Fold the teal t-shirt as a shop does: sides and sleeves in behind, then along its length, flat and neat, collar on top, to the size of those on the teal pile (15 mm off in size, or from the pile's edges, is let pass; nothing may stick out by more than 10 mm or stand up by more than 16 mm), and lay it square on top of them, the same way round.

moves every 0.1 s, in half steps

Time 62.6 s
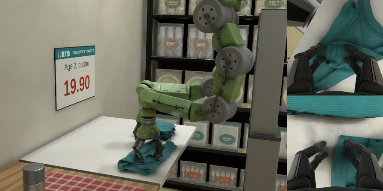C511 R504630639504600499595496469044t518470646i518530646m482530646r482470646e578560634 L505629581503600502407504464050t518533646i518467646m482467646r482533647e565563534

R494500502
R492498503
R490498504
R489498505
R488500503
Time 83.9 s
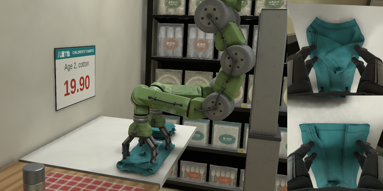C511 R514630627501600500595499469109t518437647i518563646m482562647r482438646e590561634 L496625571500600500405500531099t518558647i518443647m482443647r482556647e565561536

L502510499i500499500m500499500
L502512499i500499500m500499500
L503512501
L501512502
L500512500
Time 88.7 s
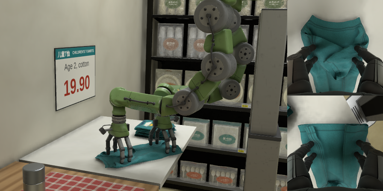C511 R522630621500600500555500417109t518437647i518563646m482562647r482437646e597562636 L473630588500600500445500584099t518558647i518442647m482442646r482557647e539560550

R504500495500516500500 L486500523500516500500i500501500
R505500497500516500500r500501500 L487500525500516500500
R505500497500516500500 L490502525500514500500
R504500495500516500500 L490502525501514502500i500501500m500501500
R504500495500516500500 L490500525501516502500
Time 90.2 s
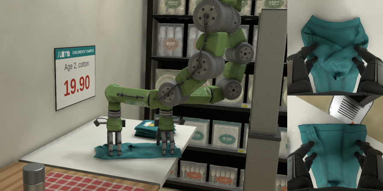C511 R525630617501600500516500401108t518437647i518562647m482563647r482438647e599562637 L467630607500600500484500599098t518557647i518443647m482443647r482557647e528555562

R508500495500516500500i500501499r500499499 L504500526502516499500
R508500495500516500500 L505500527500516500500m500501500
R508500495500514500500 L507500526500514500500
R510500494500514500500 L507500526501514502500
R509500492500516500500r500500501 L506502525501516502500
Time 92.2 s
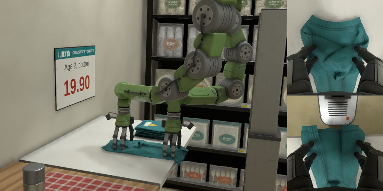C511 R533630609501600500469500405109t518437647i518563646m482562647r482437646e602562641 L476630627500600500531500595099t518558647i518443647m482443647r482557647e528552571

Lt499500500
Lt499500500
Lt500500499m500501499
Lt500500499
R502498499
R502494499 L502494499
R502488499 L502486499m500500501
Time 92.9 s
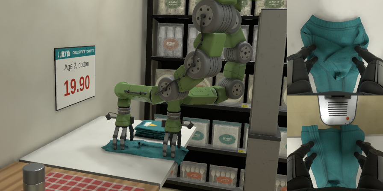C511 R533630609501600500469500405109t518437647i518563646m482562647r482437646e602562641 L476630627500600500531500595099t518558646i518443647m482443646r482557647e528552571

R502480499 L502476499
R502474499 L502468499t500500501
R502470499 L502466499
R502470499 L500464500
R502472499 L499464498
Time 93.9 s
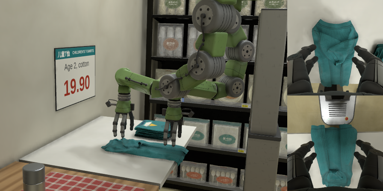C511 R533616609500600500469500405109t518437647i518563646m482562647r482437646e602560641 L476614627500600500531500595099t518558647i518443647m482443647r482557647e529550570

R502492499 L502490499
hold
hold
hold
B496499500
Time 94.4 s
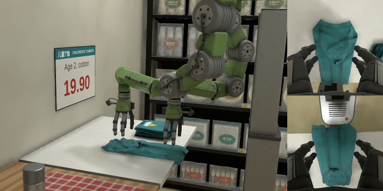C511 R533615609501600500469500405109t518437647i518563646m482562647r482437646e602560640 L476613627500600500531500595099t518558647i518443647m482443647r482557647e529550570

B484496500
B469492500
B455488499
B449486499
B451487499
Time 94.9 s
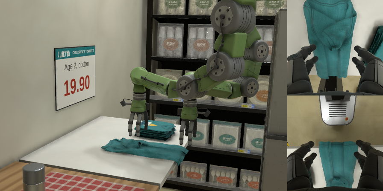C511 R550615608501600500469501405109t518437647i518563646m482562647r482437646e620560640 L494613626500600500531500595099t518558647i518443647m482443647r482557647e547550569

B461490500
B475494500
hold
hold
hold
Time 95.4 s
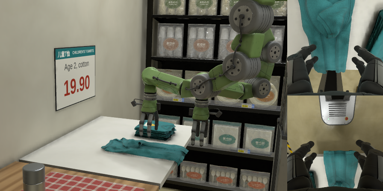C511 R562615607501600500469500405109t518437647i518563646m482562647r482437646e631560638 L505613625500600500531500595099t518558647i518443647m482443647r482557647e558549569

hold
hold
hold
hold
hold
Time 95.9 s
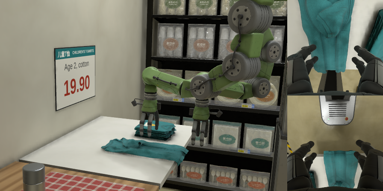C511 R563615607500600500469500405109t518437647i518563646m482562647r482437646e632560639 L507612625500600500531500595099t518558647i518443647m482443647r482557647e558550568

hold
hold
R500500500500498500500 L498500494500498500500
R506498501501494502500t500501500i500498500m500499500r500502500 L504496488501494502500t500499500i500501500m500501500r500499500
R509498504503490501500i500499500r500501500 L507494481503490501500m500500499
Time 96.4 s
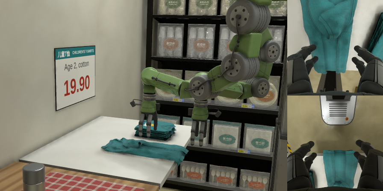C511 R562615608500600501472501404108t518438647i518562646m482562647r482438646e632560639 L505613624500600500528500596099t518557647i518443647m482444647r482557647e558550567

R508500505503488501500t500502500i500498500r500502500 L507494477503490501500m500501500
R506500506503484501500t500504501i500494501m500494501r500506501 L502494473503486501500
R505500508504482500500t500502500i500498500m500498500r500502500 L501496468504484500500m500501500
R506500510504480500500t500502501i500495501m500495501r500505501 L504496462504480500500t500496501i500506501m500507501r500494501
R509500511506476501500t500507501i500489501m500490501r500511501 L506494458504478500500t500498500i500502500m500501500r500498500
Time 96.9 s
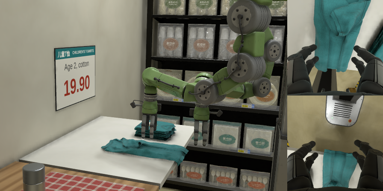C511 R564615610500600504488504401100t518441647i518557647m482558647r482443647e633559639 L506611616499600504513496599094t518555647i518445647m482447647r482555647e562553561

R510500512506472501500t500499500i500499500m500500499r500501500 L509494454504474500500t500497500i500505500m500505500r500495500
R510500512506470501500t500504500i500493500m500494500r500506500 L512494452504472500500t500493500i500510500m500510500r500490500
R510500512507470500500t500499499i500505499m500504499r500495499 L515494453504472500500t500501500i500501500m500501500r500499500
R509500511507470500500i500502499m500501499r500498499 L517496456506472501500t500496500i500507500m500506500r500493500
R506502510507468500500t500500499 L516498459507470500500t500502500i500495500m500494500r500505500
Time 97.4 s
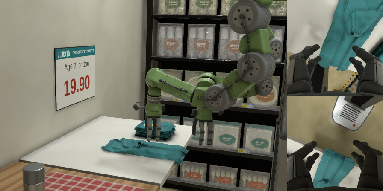C511 R566615614498600509515509402095t518444647i518555647m482555647r482445647e636558641 L509610604497600509488491599083t518551647i518452647m482453647r482548647e570556551

R506502510506468501500t500501500i500500499r500500499 L520498461506470498500i500497500m500496500r500503500
R507500507506470501500t500506500i500493501m500494501r500507501 L522498464504470500500
R506500506507470503500t500503500i500497500m500497500r500503500 L525498472506472501500t500499499i500499499m500499499r500501499
R505502504507468503500t500504500i500494501m500494501r500506501 L528500477507472503500
R502502503508468505500t501500500i500499500m500499500r500501500 L530500481507472503500t500498500i500501500m500502500r500499500
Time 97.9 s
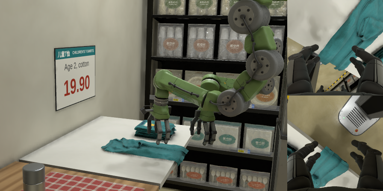C511 R567616616493599513540514410087t518448647i518551647m482551647r482449647e639556643 L515610597494599514465485592086t518551647i518449647m482449646r482551647e580559543

R504502502509468506500i500496500m500497500r500503500 L536502482508472505500i500501500r500499500
R504502502509468511500t500505500i500490500m500490500r500510500 L542504480510472508500t500498500i500502500m500502500r500498500
R504504502509468511500t500501500i500500499m500500499r500500499 L549504481511472510500t500496500i500507500m500507500r500493500
R501504502509468511500t500506500i500494500m500494500r500506500 L552504481509472511500t500499500i500502500m500502500r500498500
R501506502509468511500t500501500i500504500m500503500r500496500 L554506480508470509500t500499500i500504500m500504500r500496500
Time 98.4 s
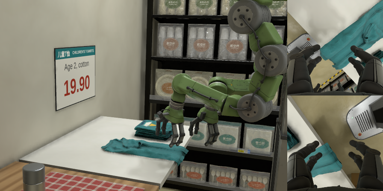C511 R567617617481597517563525427079t519451647i518546647m482546647r482454647e642555649 L525610592483597519443474578079t518548647i518453647m482454646r482547647e595560531

R501506502509468511500i500501500m500501500r500499500 L555510479510470508500t500494500i500510500m500510500r500490500
R499506503508468512500t500501500m500502500 L554510480511472510500t500501500i500501500m500501500r500499500
R499508503508468512500t500502500i500499500m500499500r500501500 L552510481511472510500t500496500i500507500m500507500r500493500
R498508501509468511500t500503500i500495500m500495500r500504500 L550512482510472508500t501500500i500497500m500496500r500503500
R498508501509468511500t500507499i500489499m500489499r500511499 L545512485510472508500i500499500m500498500r500501500
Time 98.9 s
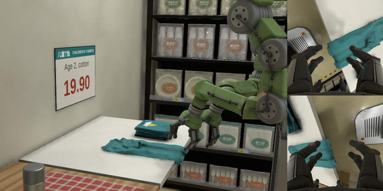C511 R566619617465592517580539453073t519455647i518544647m482544647r482455647e645553656 L540613587468592521427462556071t518545647i518458647m482458647r482542647e605557513

R498510504508468512500t500501500i500499500m500499500r500501500 L537512488511470510500t500499500
R497510502508468512500t500506500i500493500m500493500r500508500 L530512491511472510500t500498500m500499500
R497510502508472512500t500499500i500504500m500503500r500497500 L522514493511476510500t500496500i500506500m500506500r500494500
R497510502506478513500m500502500r500498500 L515514498511480510500t500499500i500501500m500501500r500499500
R494512502504488517500i500504500 L510518501510488512500i500499500r500501500
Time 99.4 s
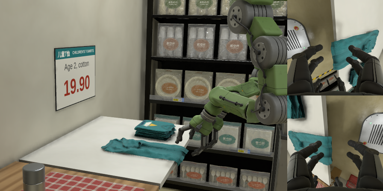C511 R565621618452587513583550476068t519457646i518542646m482542647r482458647e648551663 L546617585455586522421450535067t519542647i518460647m482459647r482540647e600554499

R492514498503494519500 L508522502511494514500i500497500r500503500
R491516496500498519500 L507524503512498516500
R490516495498500520500 L506526506511498517500m500499500
R487518494498500520500 L506528506510498515500
R487520494500498519500 L506530506511498514500
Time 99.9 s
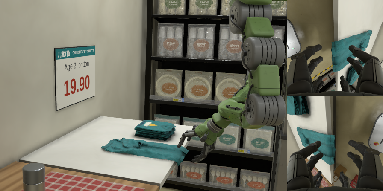C511 R561626617437576512573564478070t519457646i518543647m482543647r482457647e643552668 L548623586442577528429436528070t519543647i518457647m482458647r482543647e589554495

R488520496500498519500 L505530508512500516500
R486518497500498519500 L506528506512500516500
R487518499502500518500 L505524504511498514500
R487516499501500516500 L502522503509498514500
R486516500501498513500 L498520508506500510500
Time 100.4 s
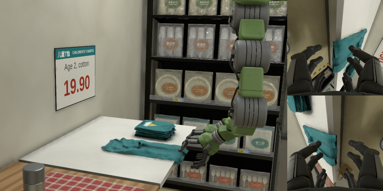C511 R557630616425565512562575479070t519457646i518543647m482543647r482457647e637555669 L548630588432565535438424521070t519543647i518457647m482457647r482543647e579557497

R487514501504498510500 L494518506503500508500
R487514501503500508500 L493516507502500506500
R489512502502500506500 L490514506502500506500
R489510502502500506500 L489512505503500505500
R489508502 L488510503502500506500
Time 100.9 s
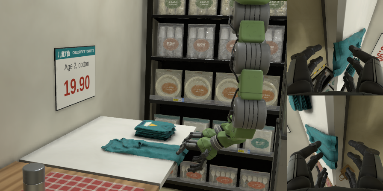C511 R554633617421560513557580481070t519457646i518543647m482543647r482457647e636557666 L545633590429560536442420519070t519543647i518457647m482457647r482543647e579559500

R491508501502500503500 L489508505
R494506502 L490506504501500502500
R496504500499500503500 L494504502501500502500
R496502500499500503500 L496502500
L498502501501500502500
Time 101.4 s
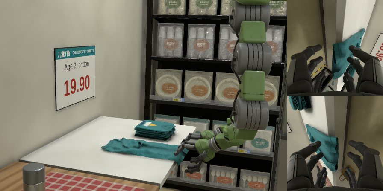C511 R552635617420558513555581482070t519457646i518543647m482543647r482457647e637558664 L543635590428558537444419518070t519543647i518457647m482457647r482543647e581560501

R500500500 L498500501
hold
hold
R498500501 L498500501
R494500502 L494500502
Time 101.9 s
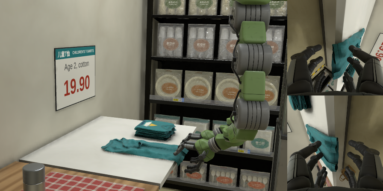C511 R552635617420558513555581482070t519457646i518543647m482543647r482457647e637558664 L543635591427558537444419518070t519543647i518457647m482457647r482543647e582560502

R490500504 L490500504
R487500506 L489500505
R484500508 L484500505
R481500507 L480500506
R483500506 L481500507
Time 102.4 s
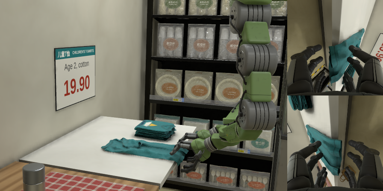C511 R548635619420558513555581482070t519457646i518543647m482543647r482457647e641559660 L539635592427558537444419518070t519543647i518457647m482457647r482543647e587560502

R483500506 L484500505
R484500505 L486500504
R487498506 L487500506
R489498505 L489498505
R490496504 L490496504
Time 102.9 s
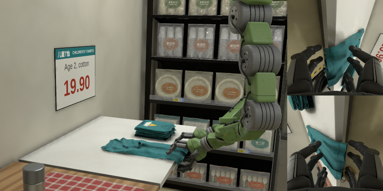C511 R544635620420558513555581482070t519457646i518543647m482543647r482457647e643559656 L535635594427558537444419518070t519543647i518457647m482457647r482543647e590561504

R492494503 L492494503
R494492502 L492492503
R496490500 L496490500
R498490501t500501500i500499500m500499500r500501500 L497488499i500501500m500501500r500499500
R498490501t500505500i500493500m500493500r500507500 L500490500t500496500i500506500m500506500r500494500
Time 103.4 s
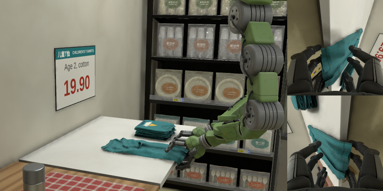C511 R543633621420558513555581482070t519457646i518543647m482543647r482457647e645559655 L534633594427558537444419518070t519543647i518457647m482457647r482543647e592561504

R500490500t500502500i500498500m500498500r500502500 L500490500t500498500i500502500m500502500r500498500
R500488500t500505500i500494500m500494500r500506500 L500490500t500495500i500506500m500506500r500494500
R500488500t500501500i500501500m500501500r500499500 L500488500t500499500i500500499m500499500r500500499
R500488500 L500488500i500499500r500501500
R502488499i500501500m500501500r500499500 L502488499t500500499i500499500m500499500r500501500
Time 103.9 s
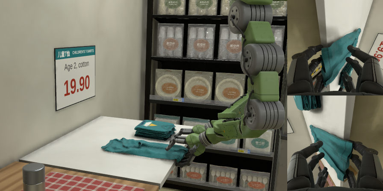C511 R543630621420558513555581482062t519461646i518539647m482539647r482461647e645558656 L534630594427558537444419518063t519539647i518461646m482461647r482539646e592560503

R502488499 L502488499t500499500
R502488499t500501500i500499500m500499500r500501500 L502486499i500501500m500501500r500499500
R502488499 L502488499t500496500i500507500m500507500r500493500
R502490499 L503490501t500499500i500501500m500501500r500499500
R502492499 L501492502
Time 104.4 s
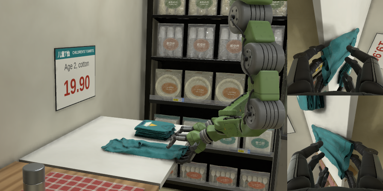C511 R543627620420558513555581482061t519462646i518539647m482539647r482461647e646557657 L534627594427558537444419518057t519537647i518464647m482464647r482536647e592559502

R502494499 L500494500t500502500
hold
Lt500501500
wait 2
Rt500501500i500498500m500498500r500502500 L502502499t500498500i500503500m500503500r500497500
R503502501t500505499i500493499m500493499r500507499 L503502501t500494499i500509499m500509499r500491499
R504504500t500502500i500498500m500498500r500502500 L504502500t500496500i500504500m500504500r500496500
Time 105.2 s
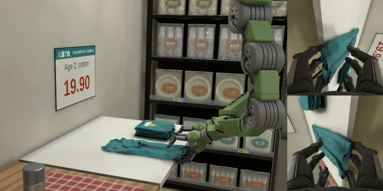C511 R543626620420558513555581482058t519463646i518537646m482537647r482463647e646557657 L535627594427558537444419518056t519536646i518464646m482464647r482536646e592559501

Rt500505500i500495500m500495500r500505500 L504502500t500495499i500506499m500506499r500494499
R502502499t500502500i500497500m500497500r500503500 L504502500t500499501i500501501m500501501r500499501
R503502498t500506500i500490499m500490499r500510499 L503502501t500498500i500503500m500503500r500497500
R503502498t500503500i500496500m500496500r500504500 L503502501t500494500i500509499m500510499r500491499
R503502498t500503500i500496500m500496500r500504500 L503502501t500496500i500504500m500504500r500496500
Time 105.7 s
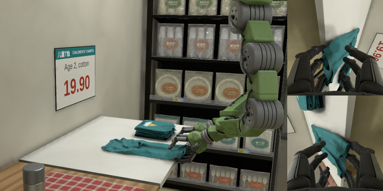C511 R544627620420558513555581482043t519470646i518529646m482528646r482472646e645557658 L536627594427558537444419518045t519531646i518470646m482471646r482529646e591559501

R503502498t500508498i500491498m500490498r500510498 L503502501t500499500i500501500m500501500r500499500
R503502501t500504500i500496500m500497500r500503500 L504502500t500496499i500505499m500505499r500495499
R503502501t500503501i500498501 L504502500t500498500i500501500m500501500r500499500
R504504500t500501500i500498500m500498500r500502500 L504502500i500502500m500503500r500498500
Rt500500501i500500501m500500501r500500501 L503502501t500495499i500508498m500508498r500492498
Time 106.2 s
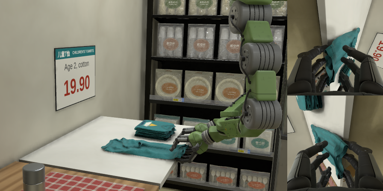C511 R545628620420558513555581482034t519474646i518525646m482525646r482476646e645557659 L537628594427558537444419518035t519527646i518475646m482475646r482525646e590559501

R503502498t500501500i500498500m500498500r500501500 L503504501t500497501i500503501m500504501r500497501
R503502498t500505499i500492498m500493498r500507498 Lt500496501i500503501r500497501
R503502498t500504500i500496500m500496500r500504500 L503502498t500497501i500501502m500501502r500499502
R502502499t500504501i500496501m500497501r500503501 L503502498t500498500i500500501m500500501r500500501
R503502501t500503501i500498502m500498502r500501502 L504502500t500495498i500506498m500507498r500494498
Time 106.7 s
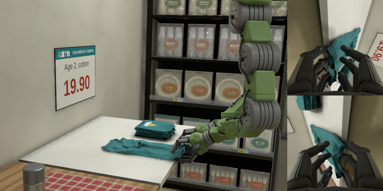C511 R546628619420558513555581482025t519479646i518519646m482520646r482480646e644557660 L537629594427558537444419518026t519521647i518479647m482480647r482520647e589559501

R504504500t500504501i500497501m500497501r500503501 L504502500t500498500i500503500m500503500r500497500
Rt500504499i500495499m500495499r500505499 L504502500t500499500i500503499m500503499r500497499
R503502498t500509497i500488496m500488496r500512496 L503504501t500496499i500507498m500507498r500493498
R503502498t500505500i500495500m500495500r500504500 L503504501t500497500i500503500m500504500r500497500
R503504498i500496501m500497501r500503501 L503504498t500496501i500503501r500497501
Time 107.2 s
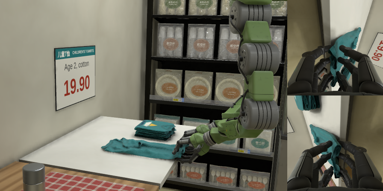C511 R547629619420558513555581482007t519487645i518510645m482511645r482489645e643557661 L538629594427558537445419518015t519517646i518486645m482487645r482514645e588560502

R503506498t500502502i500499502m500499502r500501502 L505504497t500498501i500501501m500502501r500499501
R503506498t500504500i500496500m500496500r500504500 L503504498t500496501i500503501m500504501r500497501
R503504498t500505500i500494500m500495500r500505500 L503504498t500495500i500504500r500496500
Rt500506500i500494500m500495500r500505500 Lt500495500i500504500m500505500r500496500
Rt500506500i500494500m500495500r500505500 Lt500494500i500505500m500506500r500495500
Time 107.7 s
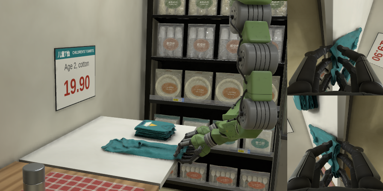C511 R547631619420558513555581482002t519490648i518508648m482509647r482490647e642557661 L539630593427558537444419518006t519511647i518489646m482490647r482511647e587560501

Rt500507499i500493499m500493499r500506499 Lt500495500i500505500m500506500r500495500
Rt500503498i500496498m500492499r500507499 Lt500495499i500505500m500506499r500494499
Rt500503498m500491499r500508499 Lt500494500i500506500m500508499r500492499
Rt500509496i500489495m500490495r500509496 Lt500493499
Rt500515494i500481492m500483491r500517491 Lt500496499i500503499m500505498r500495498
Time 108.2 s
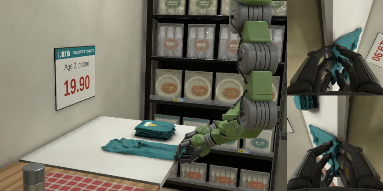C511 R547630619420558513555581482001t519492648i518508648m482508649r482491648e642557661 L539630593427558537444419518001t519508649i518491649m482492649r482511649e587560501

Rt500519491i500475487m500476485r500524486 Lt500490495i500514494m500515493r500485493
Rm500476487 Lt500485492i500521489m500522488r500477489
Lt500481491i500526487m500527486r500473487
Ri500475487r500523488
hold
Lt500482491
hold
Lr500473486
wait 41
R503498501 L503498501
R506496498 L505496497499500498500
R507494496501500497500 L507494496
R510492494500500496500 L510494494498500497500
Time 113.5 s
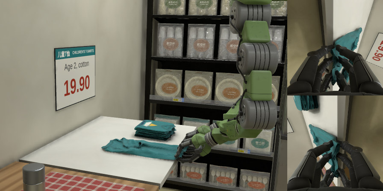C511 R548630619420558513556581482000t519492648i518508648m482508648r482491648e642557662 L540630593428559537444419518000t519507648i518491648m482493649r482511649e586559501

R513490494498500494500 L512490492500500496500
R516488492498500494500 L515488490498500494500
R518484491498500494500 L517484489498500494500
R518484491498500494500 L517482489498500494500
R515482493498500494500 L515482490497500495500
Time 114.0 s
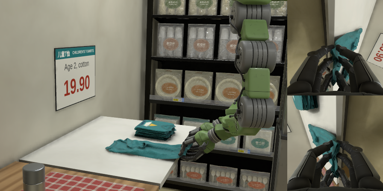C511 R553626616423563513560577481000t519492648i518508648m482508648r482491648e640555666 L544626590431563536440423519000t519507648i518491648m482493649r482510649e583557497

R515480493498500494500 L515482493496500493500
R513480494497500492500 L513480494497500492500
R513478494496500490500 L511478495498500489500
R512478497495502489500 L513478494495500489500
R511476495495502489500 L514478496495500489500
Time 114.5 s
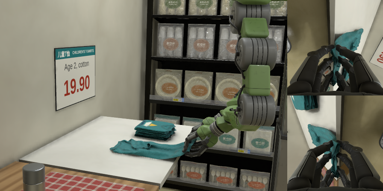C511 R556621615428569511566572478000t518492648i518508648m482508648r482491648e641553669 L548621588436569534434428522000t519507648i518491648m482493649r482510649e583554494

R512478497497500488500 L512476497497500488500
R512476497497500488500 L511474498497500488500
R511476498497500488500 L510474496495500489500
R510472496495500489500 L510474496495500489500
R508474497495500489500e516498495 L508474497497500488500
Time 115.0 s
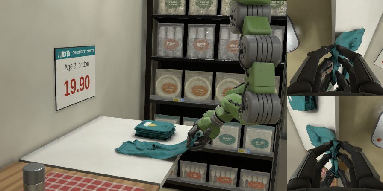C511 R559615614437577508573563476000t518492648i518508648m482508648r482491648e644550668 L551615587444577531426437524000t519507648i518491648m482493649r482510648e585552493

R508474497495500489500e515502490 L506474498497500488500
R504474500497500488500e516502485 L506474498495498489500
R503474501497500488500e517502482 L503474498495500489500
R502474499497500488500e515504479 L502476499497500488500
R502474499497500488500e513506475 L502474499497500488500
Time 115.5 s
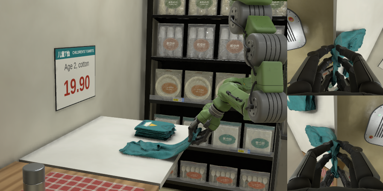C511 R561609613444583506579555474000t518492648i518508648m482508648r482492648e649551665 L552609587452583529421445526000t519507648i518491648m482493649r482510648e591551493

R502474499496500486500e511508472 L502474499494500487500
R502474499496500486500e510508470 L502474499494500487500
R500474500496500486500 L500472500496500486500e523506521
R500474500497502488500 L500474500496500486500e522512524
R500474500496502486500 L500474500496500486500
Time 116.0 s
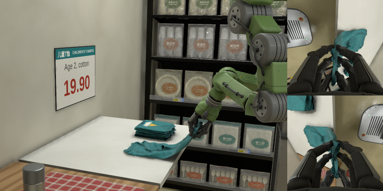C511 R562602613455589502585544472000t518492648i518508648m482508648r482492647e651552657 L553602587463589525415456528000t519507648i518491648m482493649r482510648e598552498

R500472500496500486500 L500474500494500487500
R498474501497500488500 L498474501495500489500m500527485
R500478500496500490500 L498476501496500490500
R500480500496500490500 L500480500496500490500
R500484500497500492500 L500484500497500492500r500474487
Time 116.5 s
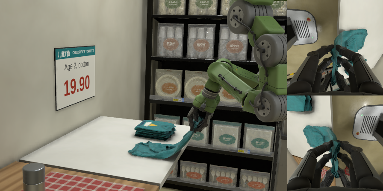C511 R562595613465594499590533470000t518492648i518508648m482508648r482492647e649553650 L553595587473594522410467530000t519507648i518491648m482492649r482510648e601553505

R498488501498500494500 L500488500498500494500
R498492501 L500492500
R500496500499500498500 L500496500499500498500
hold
hold
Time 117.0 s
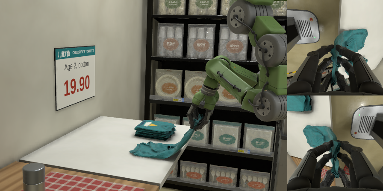C511 R562593613468595498591530470000t518492648i518508648m482508648r482492647e648553648 L553593587476595521409470530000t519507648i518491648m482492649r482510648e601553507

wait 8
R500496500 L500498500499500498500
R502492499501500497500 L502494499
R503488498500500496500 L503488498500500496500
R505486497498500494500 L505484497498500494500
R505484497498500494500e489506490 L505482497498500494500
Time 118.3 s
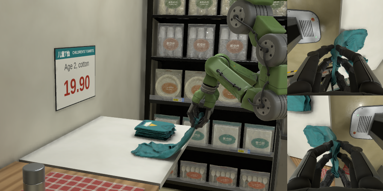C511 R562592613470595497591528470000t518492648i518508648m482508648r482492647e647553647 L554592586478595520409473530000t519507648i518491648m482492649r482510648e601553508

R506482498498500494500e489508490 L505482497498500494500
R503482498498500494500e489504490 L505482497498500494500e497504514
R505482497498500494500e490498492 L505484497497500495500e495508515
R505484497498500494500 L506484498497500495500
R505482497498500494500 L504482500498500494500
